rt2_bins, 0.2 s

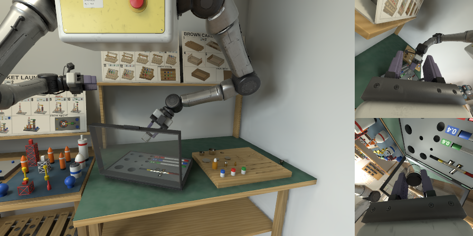R 213 -23 175, -32 59 -74, 1 -78 -62, 31. L 255 250 391, 47 -88 0, -76 -41 50, 47. Base. Camera -562 -199 422, 97 7 -22, 7 -100 2

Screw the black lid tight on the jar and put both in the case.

0 110 136 121 111 87 175 196 128 128 128 128 128 128 128 128 128 128
